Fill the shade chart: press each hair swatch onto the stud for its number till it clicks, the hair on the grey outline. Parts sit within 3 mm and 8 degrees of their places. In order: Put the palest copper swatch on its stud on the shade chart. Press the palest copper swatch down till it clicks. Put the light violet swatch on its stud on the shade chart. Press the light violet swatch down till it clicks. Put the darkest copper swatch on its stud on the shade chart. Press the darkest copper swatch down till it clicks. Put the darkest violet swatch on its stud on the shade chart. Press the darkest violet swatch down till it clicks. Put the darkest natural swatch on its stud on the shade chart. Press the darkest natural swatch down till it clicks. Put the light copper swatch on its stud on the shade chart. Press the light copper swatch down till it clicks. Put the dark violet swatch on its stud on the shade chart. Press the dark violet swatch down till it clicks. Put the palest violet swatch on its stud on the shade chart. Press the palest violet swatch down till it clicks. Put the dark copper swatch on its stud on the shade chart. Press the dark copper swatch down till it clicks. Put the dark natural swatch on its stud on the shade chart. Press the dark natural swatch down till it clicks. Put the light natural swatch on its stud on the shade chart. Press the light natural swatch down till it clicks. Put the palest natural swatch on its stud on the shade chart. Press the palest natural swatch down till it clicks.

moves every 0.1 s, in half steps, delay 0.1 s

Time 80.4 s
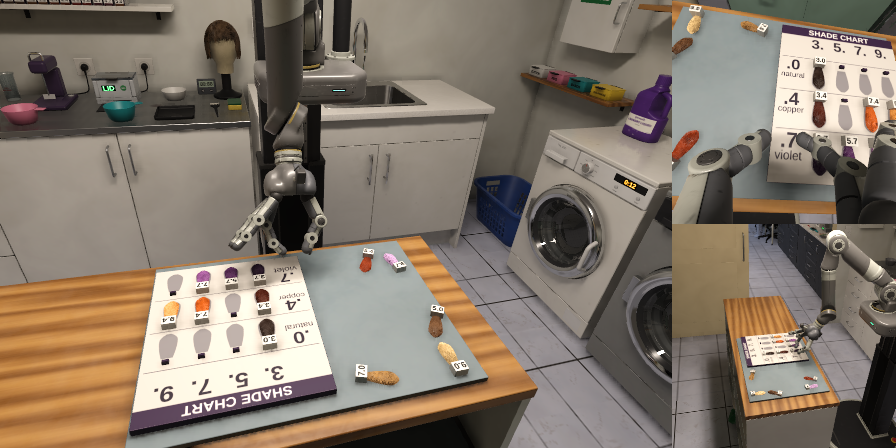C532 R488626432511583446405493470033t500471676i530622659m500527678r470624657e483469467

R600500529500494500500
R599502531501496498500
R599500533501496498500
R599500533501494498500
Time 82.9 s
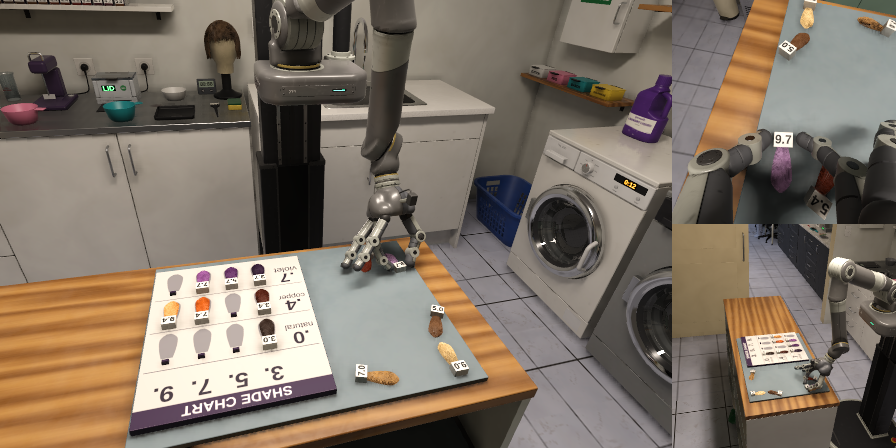C532 R543643444519583447408496461032t500471676i530622659m500527678r470624657e522488468

R498498499t500505500m500494500
R498494499t500505500m500494500
R500482500t500502499i500503497m500496498
R496468501t500505498i500501499m500491496r500497503
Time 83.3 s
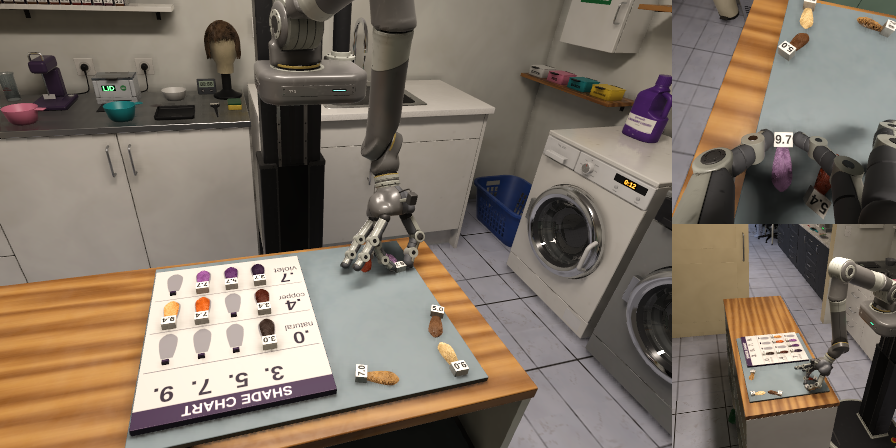C532 R543642444519583448408496461023t500475676i530621660m500521679r470624657e522486469

R474448495t500508497i500497502m500486494r500493506
R450436486501502503500t500510497i500494505m500485495r500493506
R423456479i500493505r500492506
R409484476500502500500i500495503r500492506
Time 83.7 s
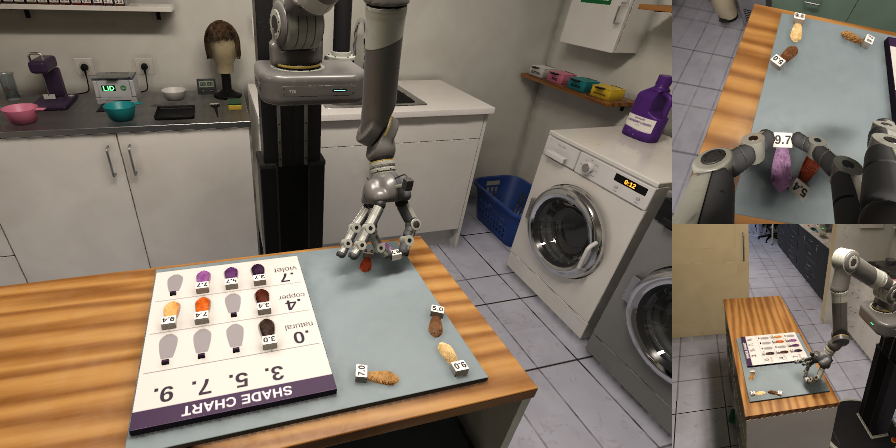C532 R536630442518583448408495462021t500476676i530614666m500520678r470618662e512474472

R402498471500504500500i500496503r500492506
R401500473i500493504r500492505e433498474
R401500475499502502500i500493504r500492505e433498478
R402502476501504503500i500496502r500492505
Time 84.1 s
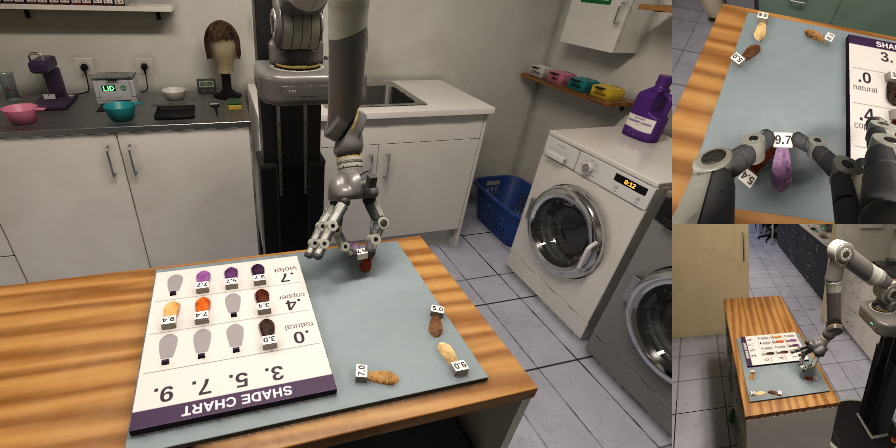C532 R514629436516583447407495464021t500476676i530607671m500520678r470608669e496473466

R401502473i500495502r500492505
R401500473499504502500i500495503r500493504
R401498475499504502500i500494503r500496502
R403498474e429498498
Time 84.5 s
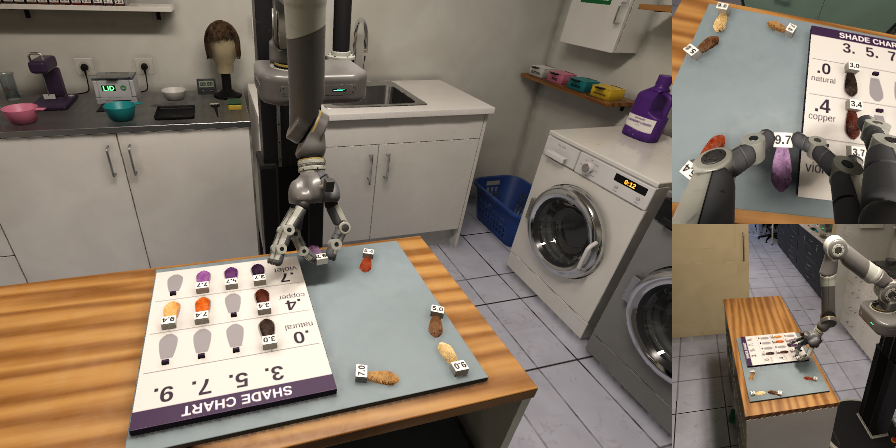C532 R491630430513584447406494466021t500476676i530600674m500520678r470599675e478473463

R401500473500504500500
R401500473499504502500i500497501r500498500
R401500475501504503500
R403500474i500498501r500497501
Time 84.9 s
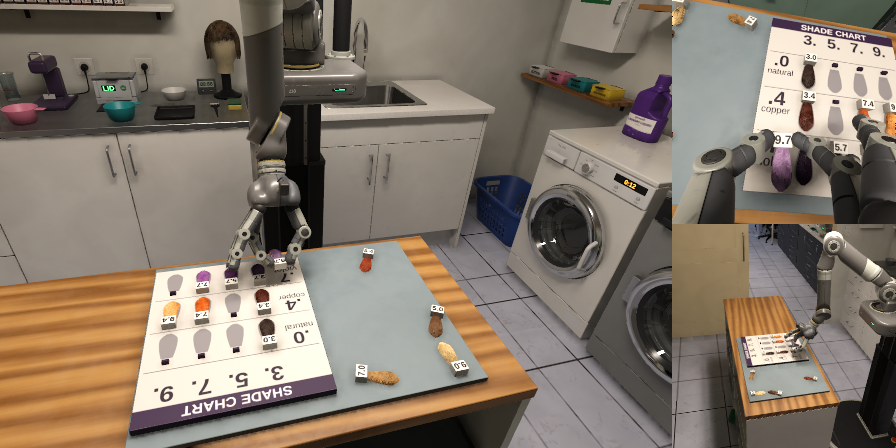C532 R469630424511584447405493468021t500476676i530596676m500520678r470597675e462473464

R403500474499504502500e436504513
R401500473e440504513
R403498474500504500500e439504516
R402498476502504501500e438506518
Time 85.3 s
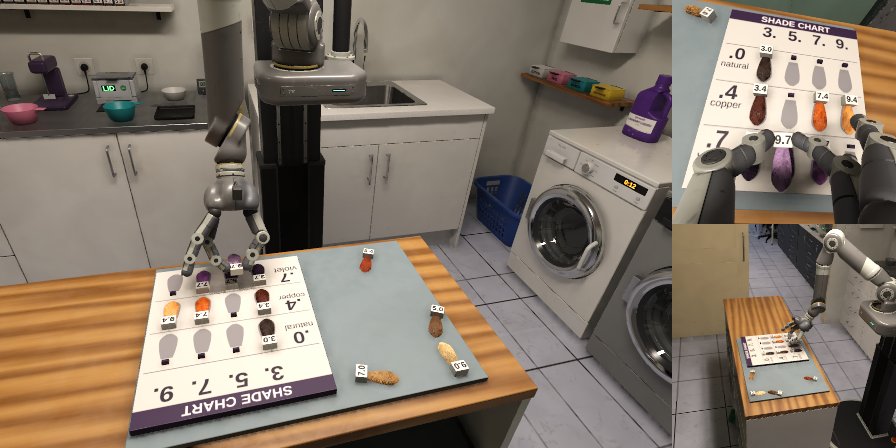C532 R450630419510584447405492470021t500476676i530595676m500520678r470595676e451474466

R402502476501502503500
R405506475499502502500
R423514479
R446520485499502502500
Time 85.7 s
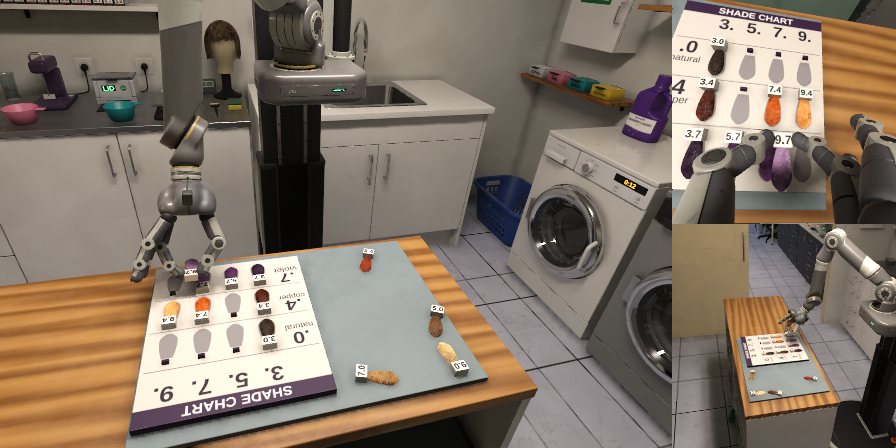C532 R426631413508585447404491473021t500476676i530595677m500520678r470595676e433478471

R473516492499502502500
R492510497
hold
hold
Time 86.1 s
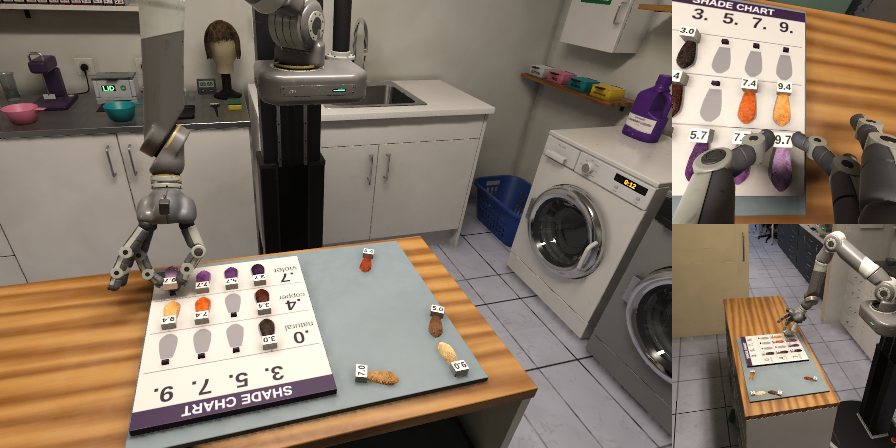C532 R421634411507585447404491473021t500476676i530595677m500520678r470595676e431481471

hold
R502508501500504500500
R502516501500506500500
R500518500e507516486
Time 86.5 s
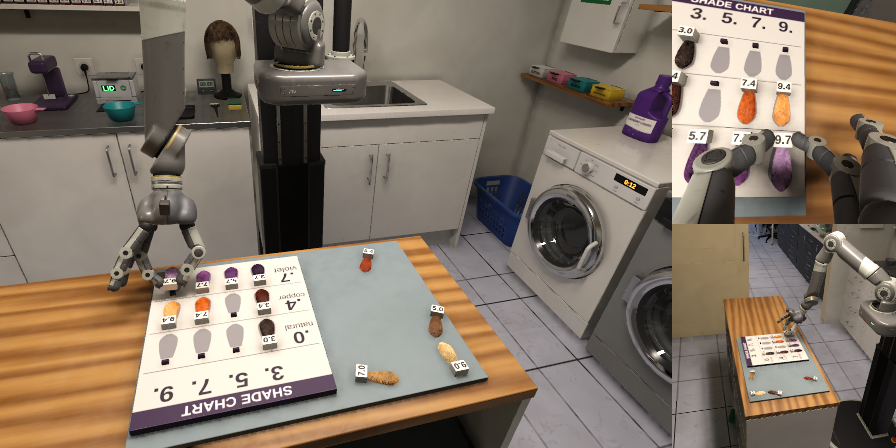C532 R421635411506585447404491475021t500476676i530595677m500520678r470595676e431481470

R501516498e504514489
R500510500e503510492
R500506500
hold
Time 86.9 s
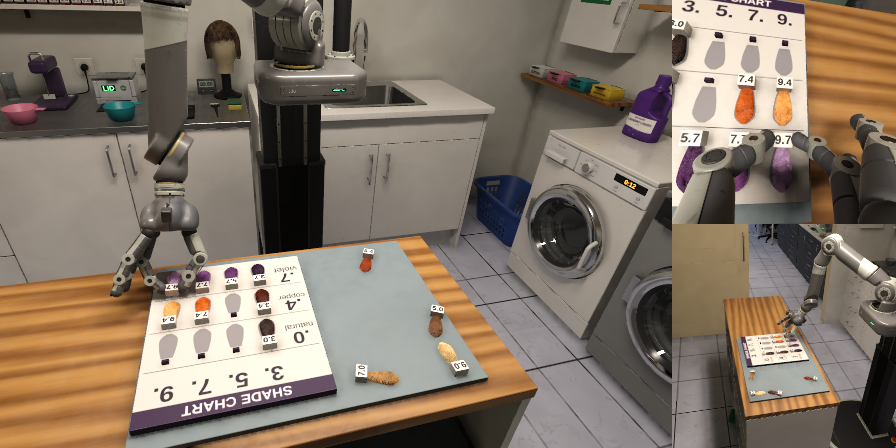C532 R421638411505585447403491476021t500476676i530595677m500520678r470595676e432484467

hold
hold
R500500500t500505499m500493498
R500502500t500501500m500499500
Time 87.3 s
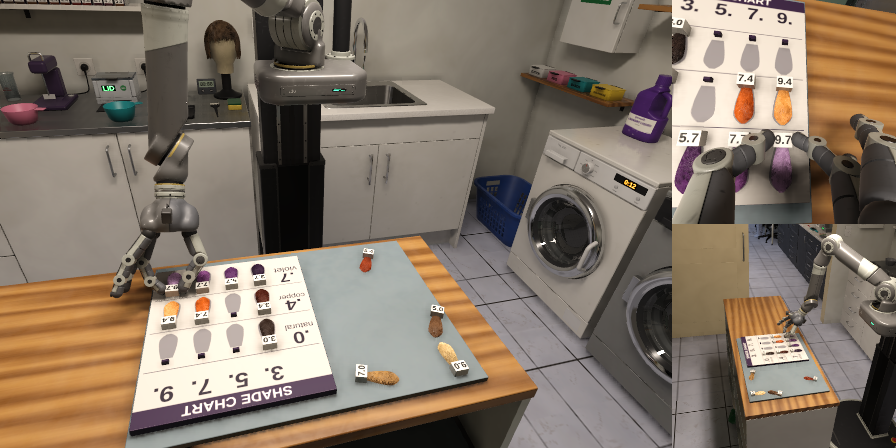C532 R421639411505585447403491476021t500476676i530595677m500520678r470595676e433484467

Rt500498500m500501500
Rt500497500m500503500
Rt500496500m500503500
Rt500496500m500504500
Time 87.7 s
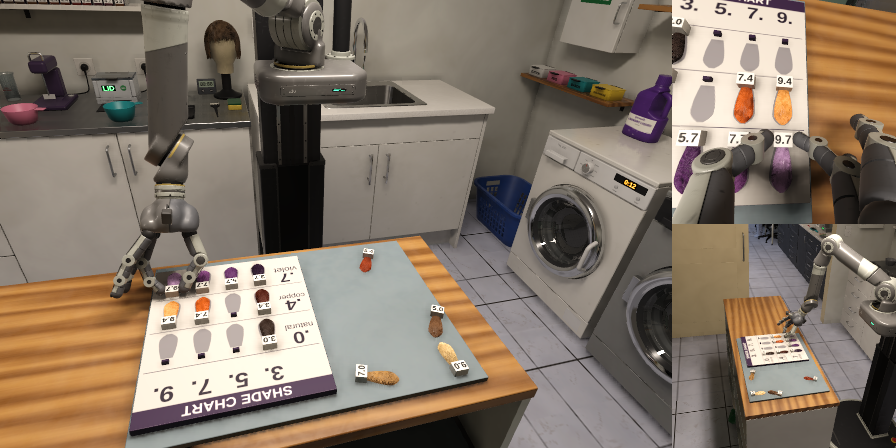C532 R421639411505585447403491476026t500473676i530595677m500523678r470595676e432485467

R500494500
R500488500
R500478500t500500499i500512493m500501500r500512494
R497472501i500517491m500501500r500517491
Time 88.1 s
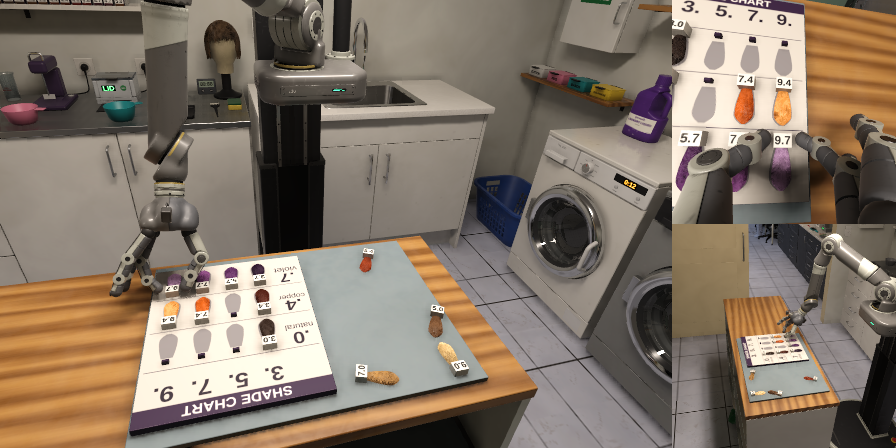C532 R421638411505584447403491476032t500470676i530595677m500526678r470595676e433484468

R482478498i500520488r500517490
R469490493i500516489r500516489
R467498492i500512491r500514490
R472506494t500500501i500509493r500510492
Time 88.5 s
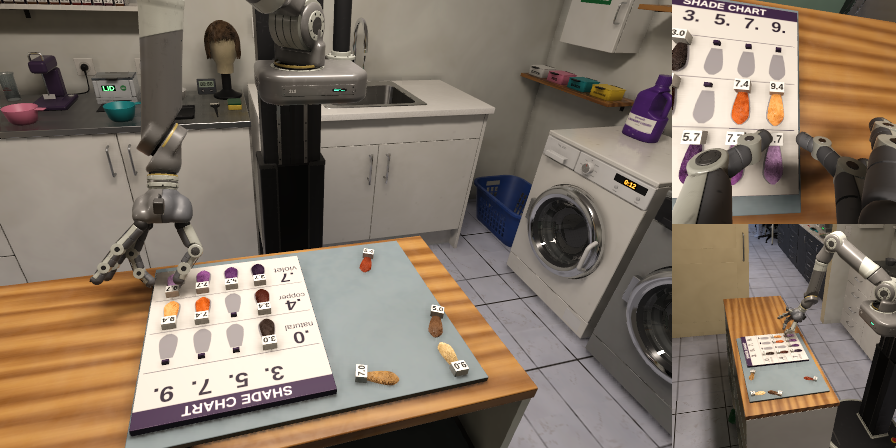C532 R416633410505584447403491476033t500471675i530617663m500527678r470617664e429481472

R486514497
R496522499i500502498r500503497
R500522500
R498528499i500502498
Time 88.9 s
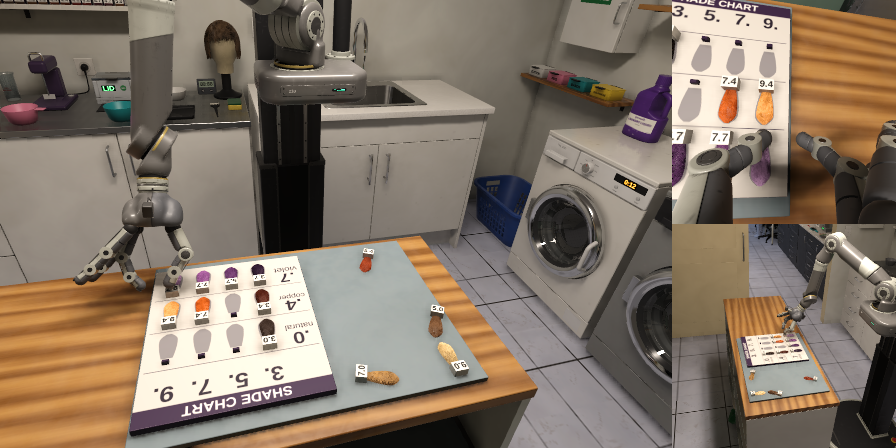C532 R414635410506584446403491475031t500472675i530623659m500527679r470621660e426483472

R496530501t500498501i500503497
R496526501t500496502
Rt500495502
Rt500495503
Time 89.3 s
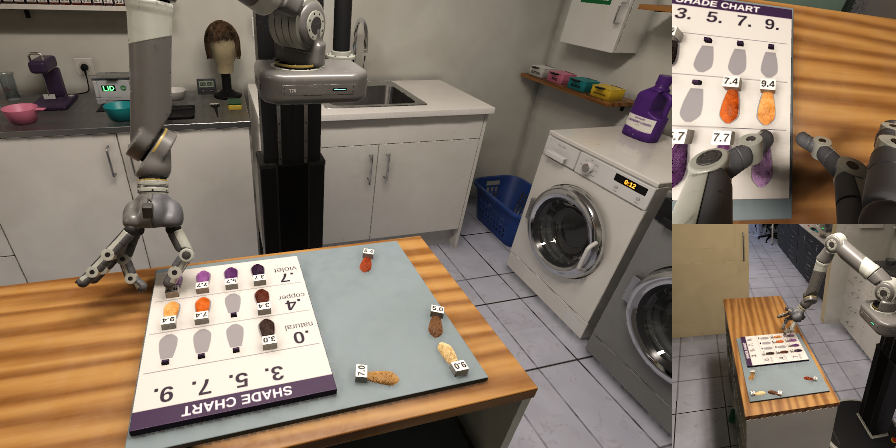C532 R414636410507584446403493475030t500474674i530622659m500527679r470622660e425484473

R496522501t500494503e520512480
R496504501e521496488
R500482500502500507500t500494503e527478497
R516462503506488519500t500495503e558456491
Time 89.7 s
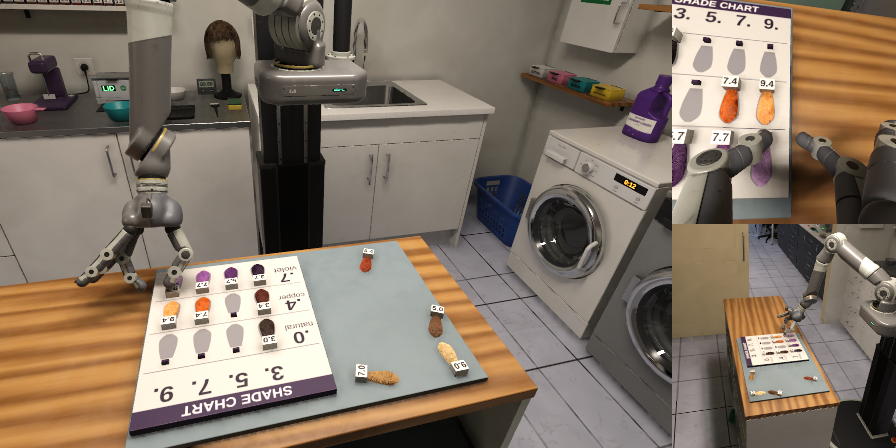C532 R413635410507584447403492476033t500471676i530622659m500527679r470622660e427482473

R535448510510474531500t500499500e595440483
R553454517513466534500t500502499e616444480
R565466519517460536500t500503498e617452487
R573478522521456535500e606462493
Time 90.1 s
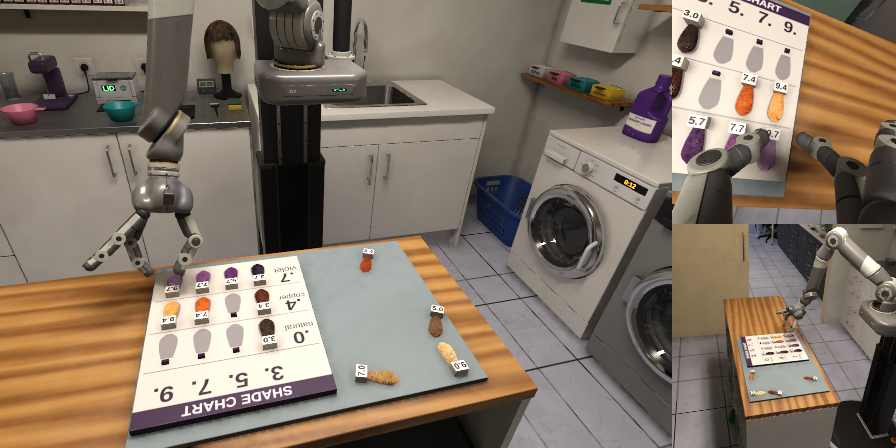C532 R422625413498589454414475455035t500469677i530622659m500527679r470622659e449470470

R578486526524454534500
R580488526525452530500
R580490524526450528500
R579490528527450525500
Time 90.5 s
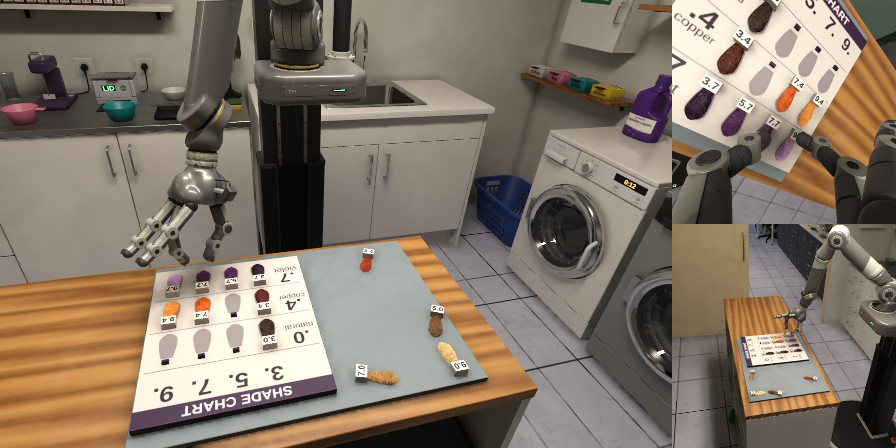C532 R439622418490594468443468424033t500471676i530622659m500527679r470622659e469465470

R581490529526450522500
R584492528526448518500
R585494528527446514500
R584496528528446510500
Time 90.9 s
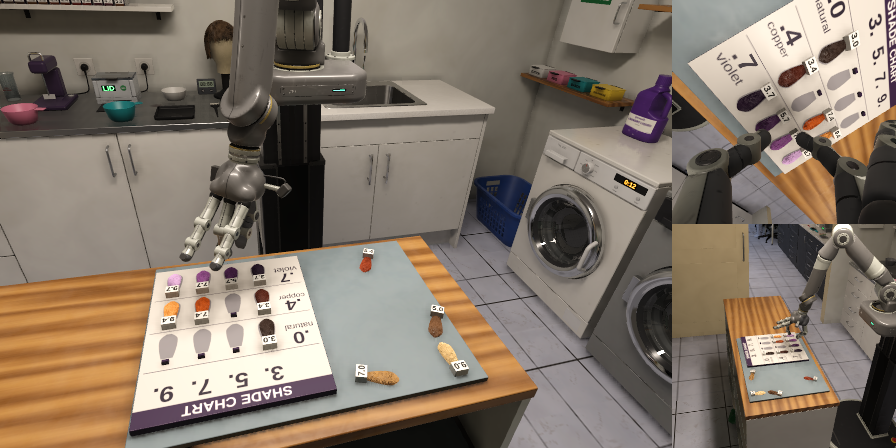C532 R457620425485597481483479404033t500471676i530622659m500527678r470622659e470461474

R585500528530446506500
R589502530529446502500
R591502530527446497500
R590504532526446492500
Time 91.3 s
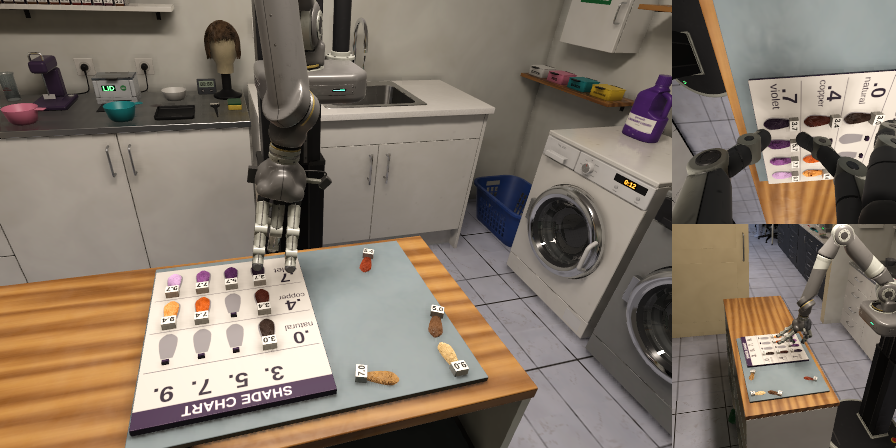C532 R477620432485599496526500403033t500471676i530622659m500527678r470622659e466463472

R591506530525446490500e478530477
R591510530522448485500e477534475
R591510530519446481500e480536474
R590512532516446478500
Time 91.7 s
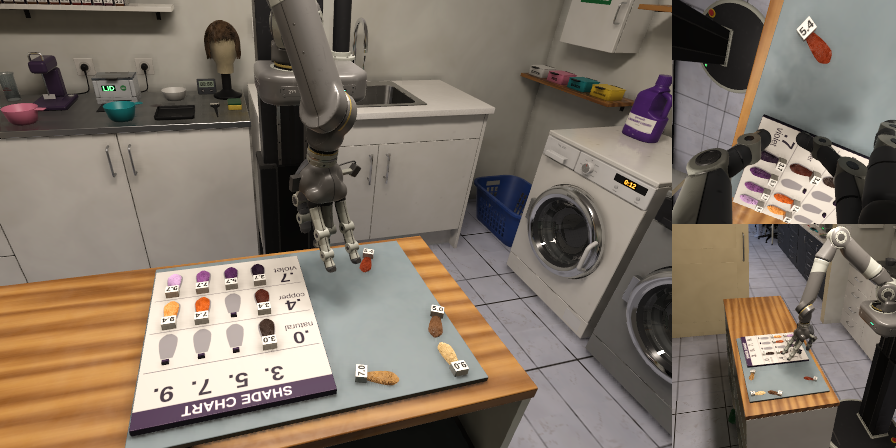C532 R497621439493599509564512424033t500471676i530622659m500527678r470622659e462470466

R589518532515448476500
R585532528511446474500
R579544528509446476500
R562546522505454479500
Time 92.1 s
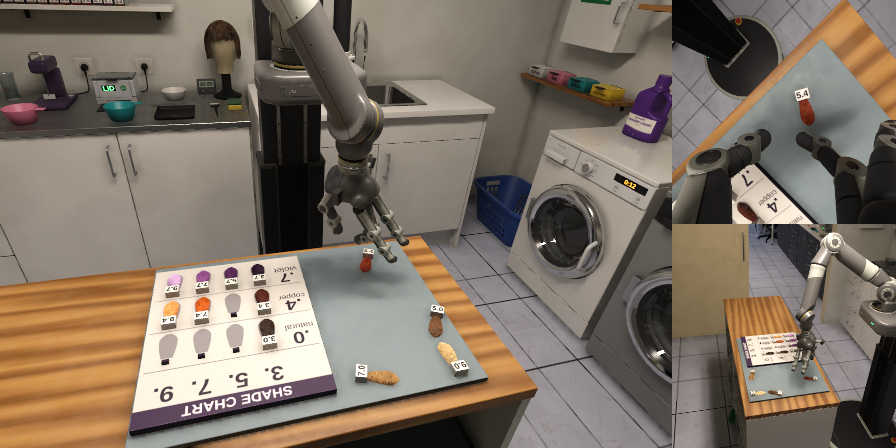C532 R515625445503598518588506454033t500471676i530622659m500527678r470622659e461478461

R541540515503464484500
R519528507501478490500
R504516501
R500506500
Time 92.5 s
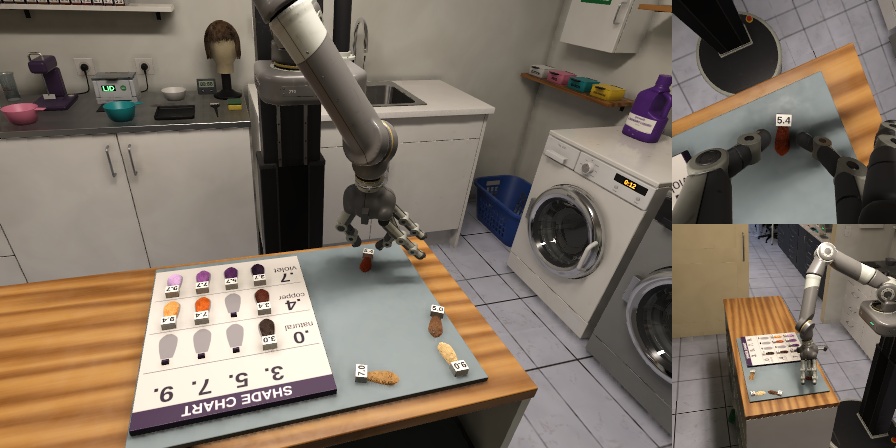C532 R525634449508597523598496481033t500471676i530622659m500527678r470622659e461490455

R500502500
hold
hold
hold
hold
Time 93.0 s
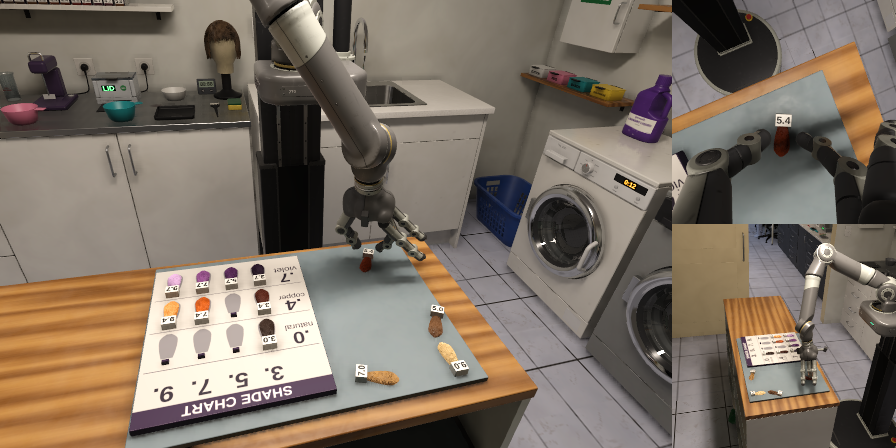C532 R525635449509597523598496481033t500471676i530622659m500527678r470622659e461490454

R503508516500502500500
R507518528
R506528525e510518491
R503532516
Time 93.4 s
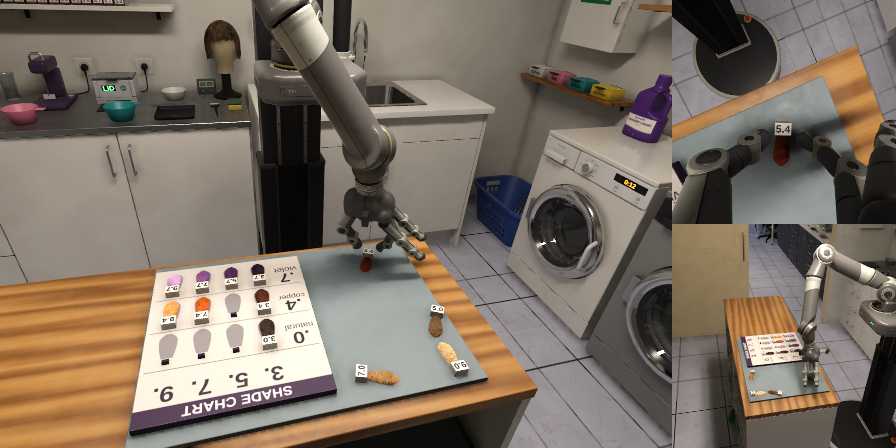C532 R526639453509597523598496480033t500471676i530622659m500527678r470622659e463492453

R500526506
R502516501
R500508500
hold
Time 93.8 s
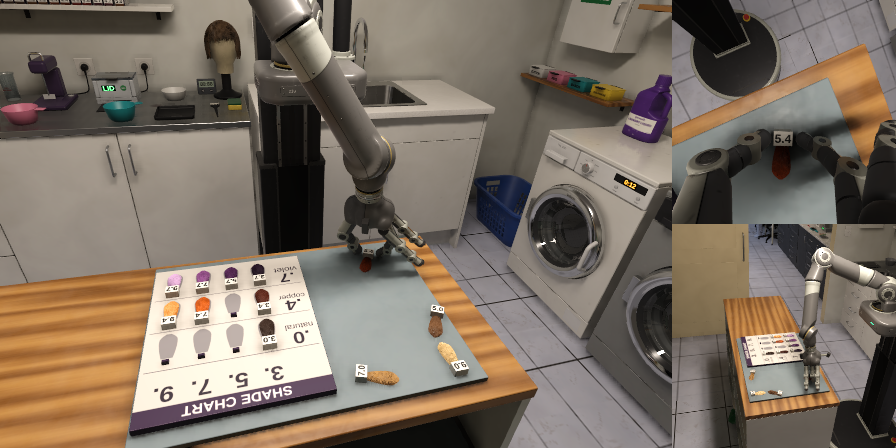C532 R526643454509597523598496480033t500471675i530622659m500527678r470622659e465495452

hold
Rt500500501
Rt500503501i500503497m500495500r500503497
R500500500t500504501m500494500
R500500500t500505500m500494499
Rt500506500i500503497m500494500r500503497
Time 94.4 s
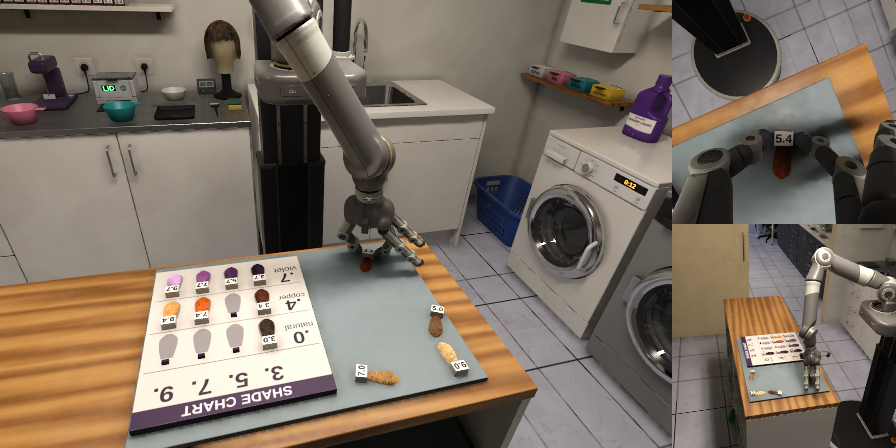C532 R526643454509597523598496480027t500472676i530622660m500522679r470622660e465495452

R502496501t500506500m500494500
R500484500t500503499m500497499
R497468497500504500500t500505498i500501499m500491496r500501499
R483450488500520500500i500496503r500496503
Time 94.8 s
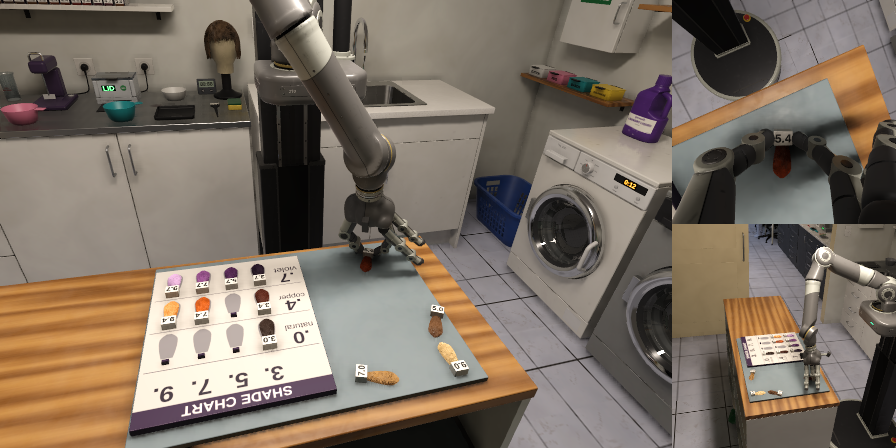C532 R526640454509597523598496480023t500475677i530621660m500521679r470621660e463492454

R470442477500536500500t500504498i500494505m500493497r500494505
R455458467501548498500i500495504r500495504
R446482460501558498500t500506498i500497502m500492497r500497502
R443496456500562500500t500507498i500496502m500490497r500496502
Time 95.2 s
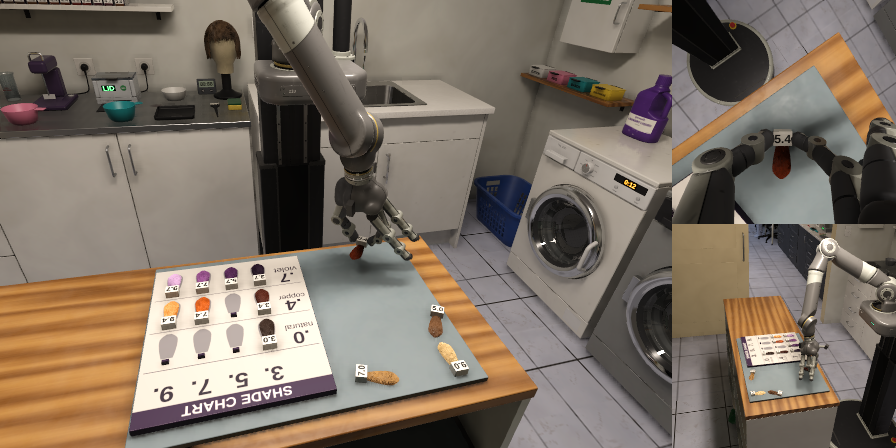C532 R518630448516597518587495451022t500475676i530614666m500520678r470614666e453483460

R442498454500560500500i500496502m500489496r500496502
R442500454500560500500t500508497i500494504m500487495r500494504e460492518
R440500453500560500500t500509497i500492505m500486495r500492505e469492516
R442500454499560502500i500492505r500492505e477488517
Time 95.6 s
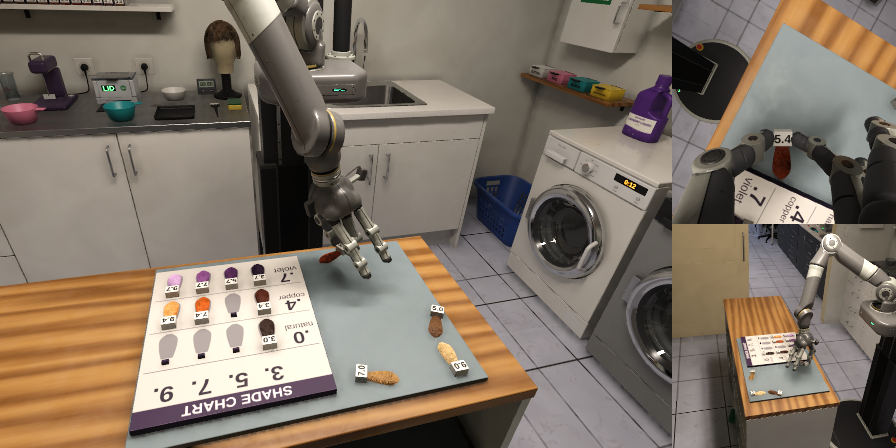C532 R506630438522597510555496416021t500475676i530608670m500519678r470608670e445480464

R445500457497560501500i500495502r500495502e486486514
R445500457498560499500i500497501r500497501e492486512
R443500456500560500500i500497501r500497501e497488509
R442500454499560502500i500495502r500495502
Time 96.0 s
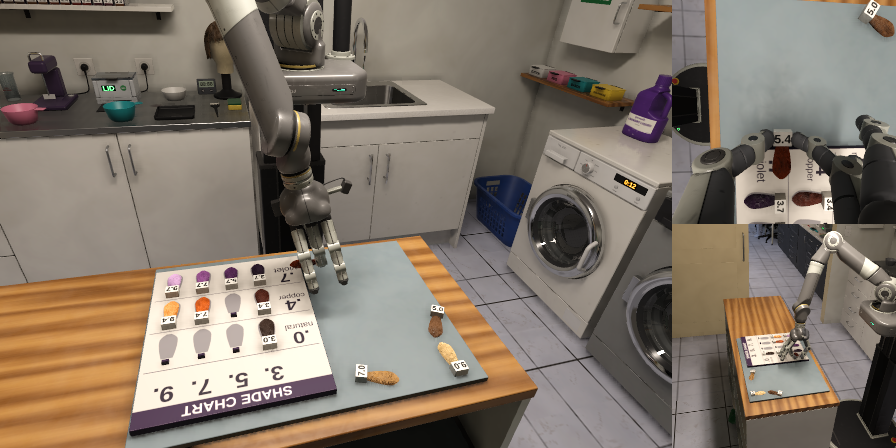C532 R493630427524597498510495401021t500475676i530600674m500519678r470600674e442478467

R444500455499558502500
R446500455499558502500
R446500455499560502500
R447498453497560501500
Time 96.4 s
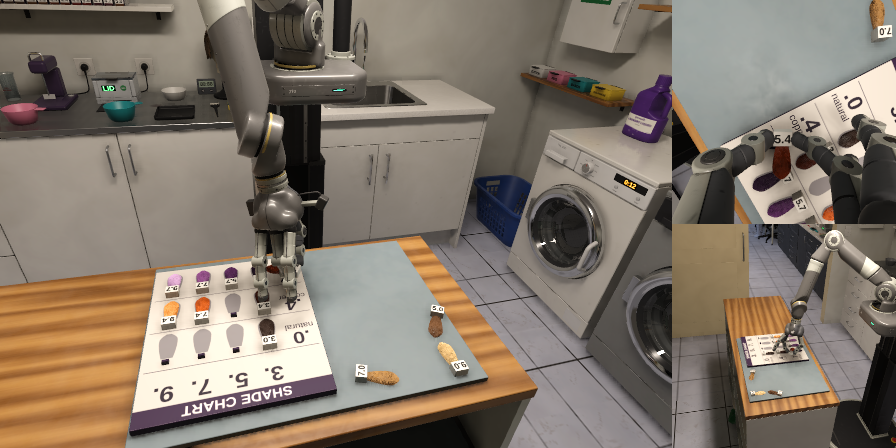C532 R480630417519597488464496407021t500475676i530596676m500519678r470596676e445476467

R446498455497560501500
R444500455499560502500
R446502455501558503500
R446506455499560502500
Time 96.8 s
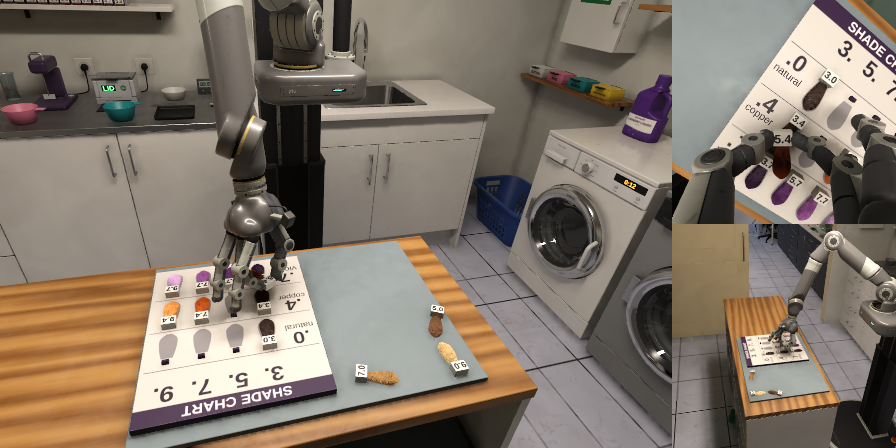C532 R467630406511597480425495434021t500475676i530596676m500519678r470596676e450476465

R450510457499558502500
R459516466499550502500
R471518475499538502500
R486514486499520502500
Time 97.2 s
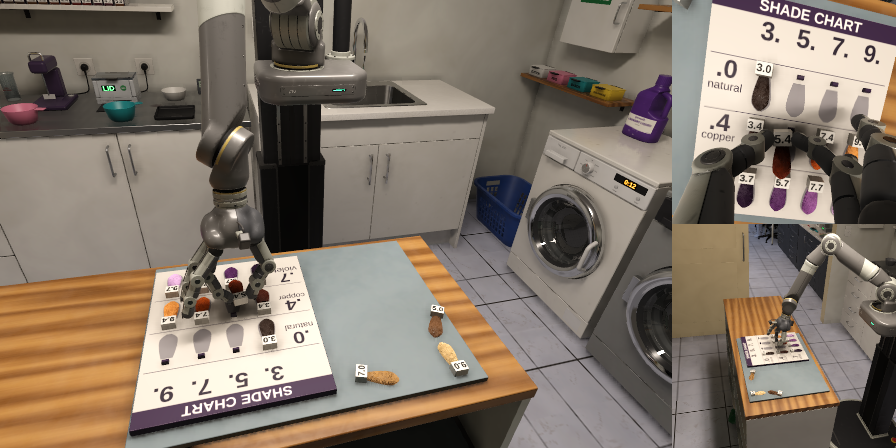C532 R457633398502598478405495469021t500475676i530596676m500519678r470596676e457480461

R497508497
Rt500507498i500499501m500488496r500498501
Rt500504499m500493498
Ri500502499m500494498r500502499
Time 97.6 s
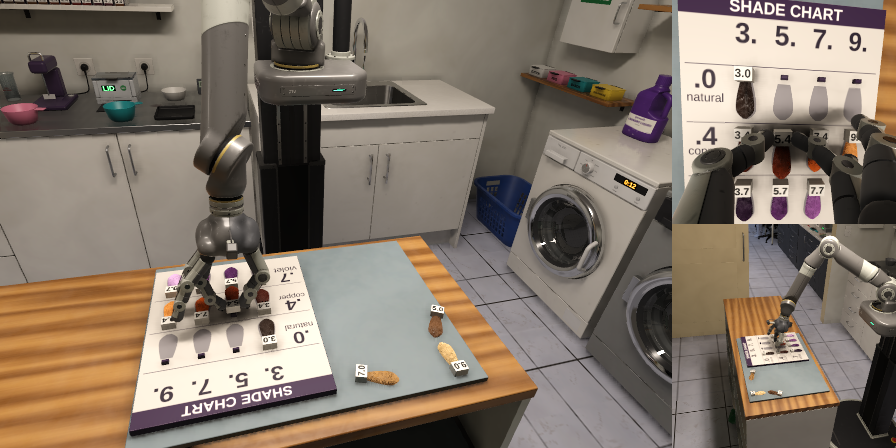C532 R456634396500597478403494475021t500475676i530596676m500520678r470595676e458481460

Rt500504499i500504498r500505498
R499502502i500505497r500506497
R499508502501502498500i500504498r500505498
R497516501
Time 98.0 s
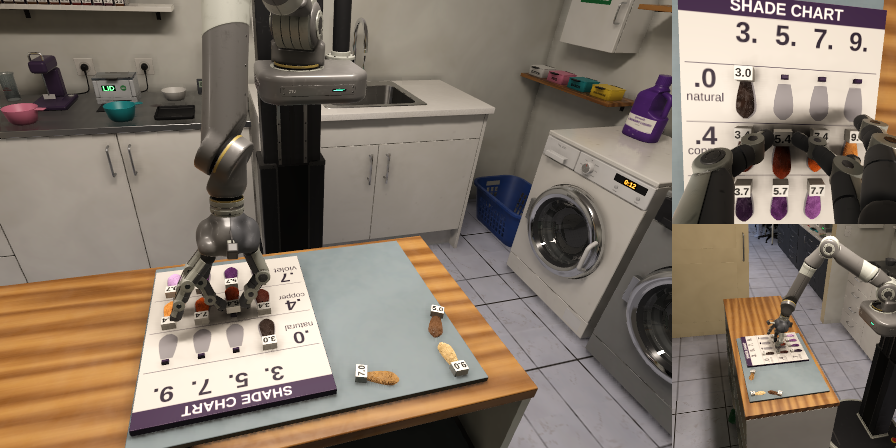C532 R456635397500598478403495475022t500475676i530600674m500520678r470600674e458481460

R497518501i500502499r500502499
R498514499
R500510500
R500506500
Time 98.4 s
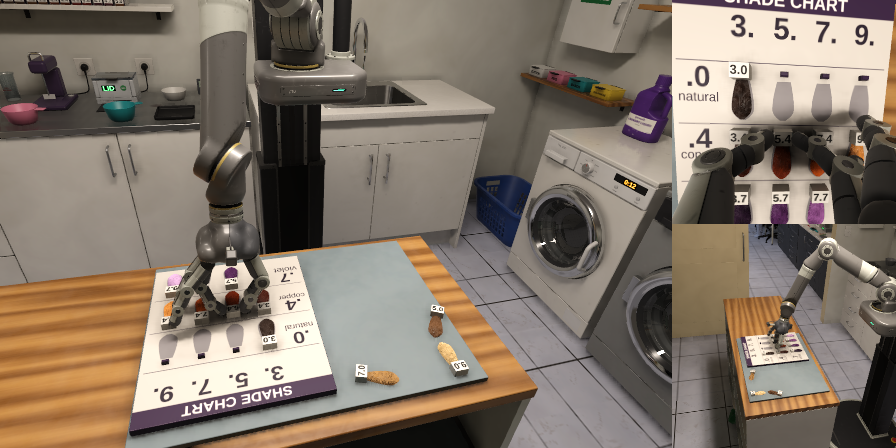C532 R455638397501598478403495475022t500475676i530602673m500520678r470602673e457484458

R500504500
hold
hold
hold
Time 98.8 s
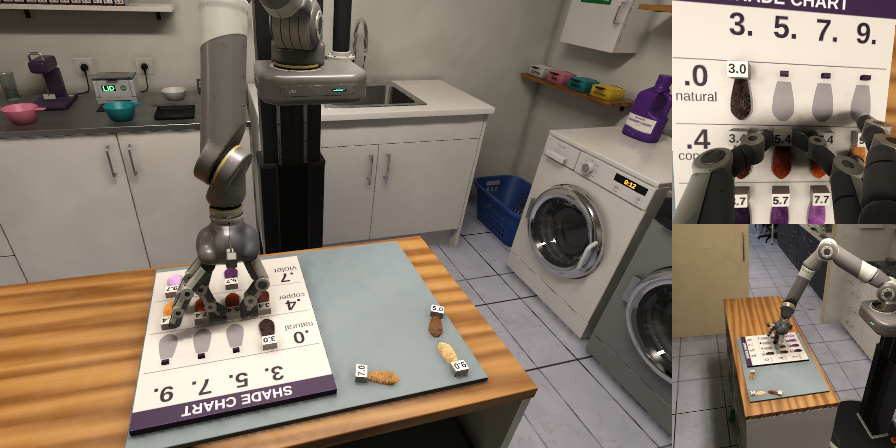C532 R455639397501598478403495475024t500474676i530602673m500521678r470602673e457484458

Rt500502499m500497499
Rt500499500m500499500
R500502500t500498500m500501500
Rt500497500m500503500
Rt500496500m500504500
Rm500504500
R500494500t500496500
R502488501
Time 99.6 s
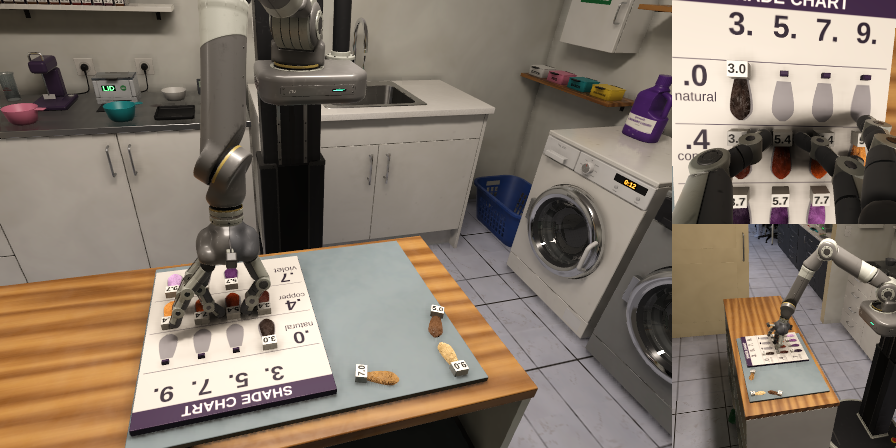C532 R455639397501598478403495475031t500471676i530602673m500525678r470602673e457484458

R500478500t500499500i500509495m500502500r500508495
R496472501t500501500i500515491r500515490
R483476494i500517488r500516489
R471488487i500513490r500513491
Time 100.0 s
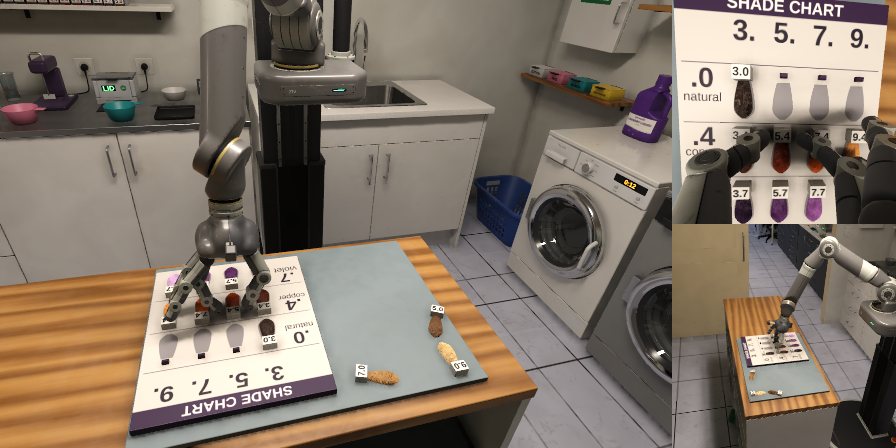C532 R455634397501597478403495475034t500470676i530613667m500527678r470612666e457480460

R467500484t500501500i500509493r500509493
R472508488e473514499
R485514495i500502498r500502498e480516495
R496520499r500504496e494516494
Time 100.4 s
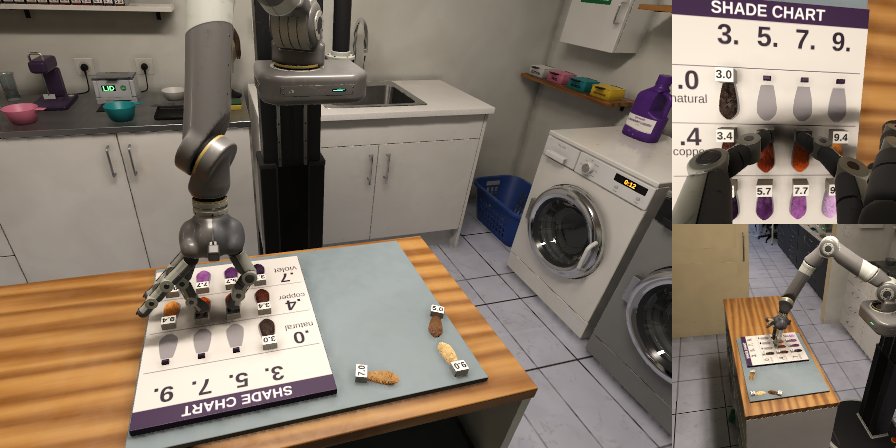C532 R448634394501598478403495475033t500471676i530624658m500527678r470621660e451483460

R500524500i500501499e501518492
R498530499i500503497e502522488
R496530499i500503497e507520487
Rt500497502i500504496r500505496e512516489
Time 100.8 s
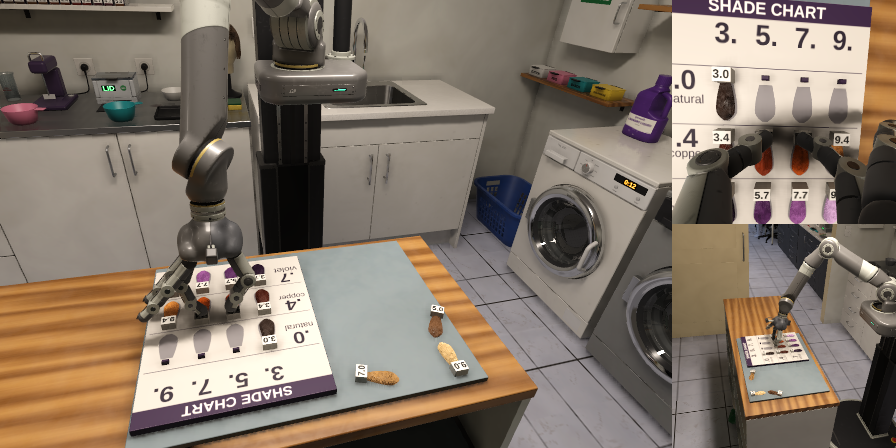C532 R449636394502598478403497475031t500473674i530621660m500527678r470621660e449484460

Rt500497503
Rt500497503r500503497
R496522499t500496503
R496504499t500496504r500499500
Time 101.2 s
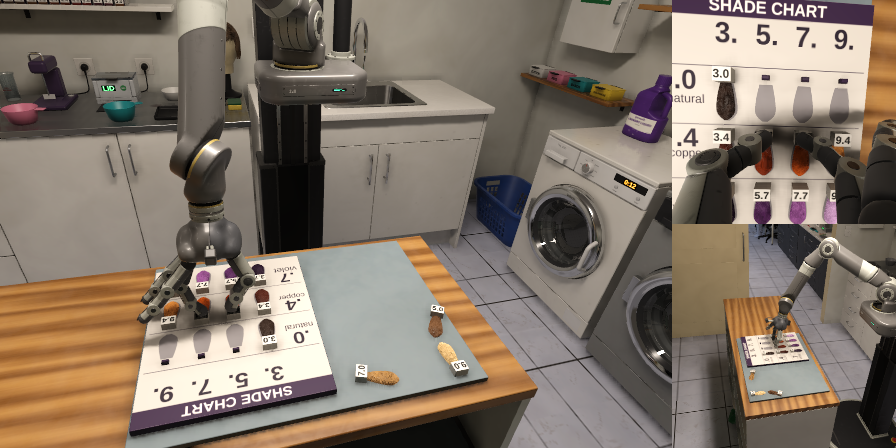C532 R449636394503598478403498475031t500472674i530621660m500527678r470625657e449484460

R500482500500498506500
R519462500498482506500
R539450503497464503500t500501500r500501500
R561460507499450502500t500502498r500500501
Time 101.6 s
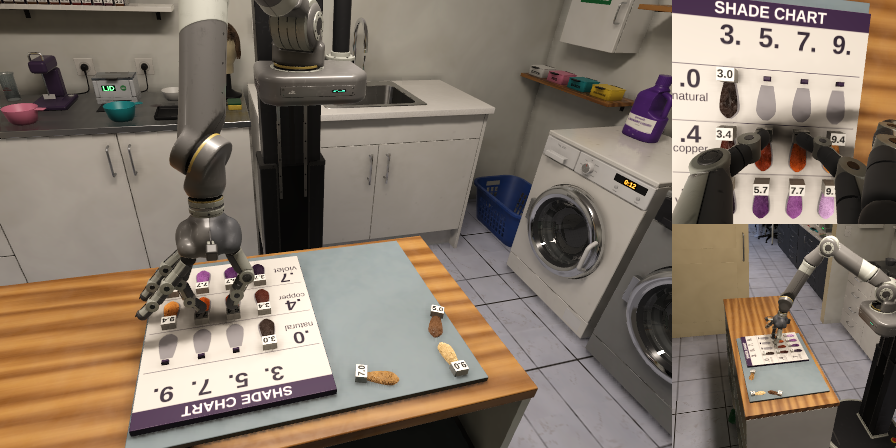C532 R451630394503597478406495466035t500469678i530621660m500527678r470624657e450479463

R578476502500444500500r500500501
R590490502501442498500
R590496504501440498500e487510495
R589498506500440500500r500501499e488516492
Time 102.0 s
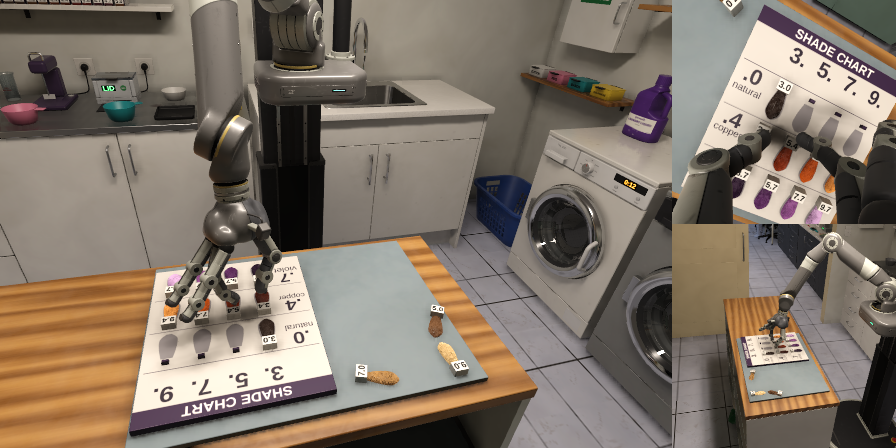C532 R469625395512597481430495429033t500471676i530621660m500527678r470623658e449478464

R590500504501442498500e496522488
R592502505501442498500r500502498e503524486
R592500503501442498500
R590500504501442498500
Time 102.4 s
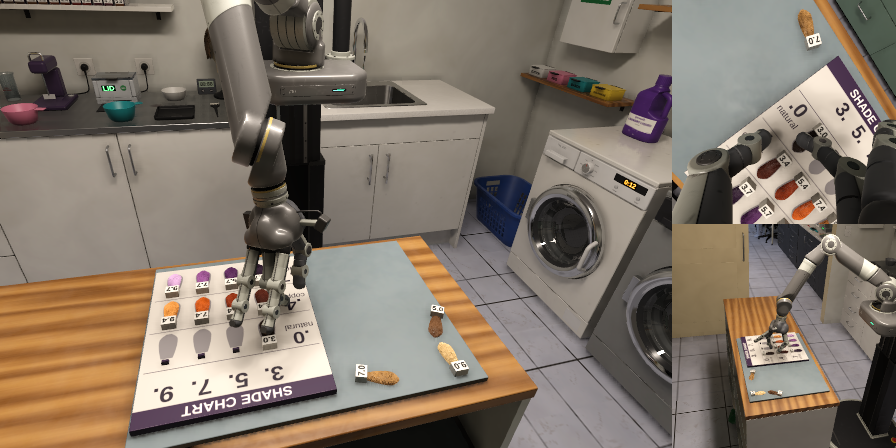C532 R490625396520597489469495405033t500471676i530621660m500527678r470623659e450483461

R590500502499442497500
R590500502501440498500r500503497
R592500505500440500500
R592500505500442500500
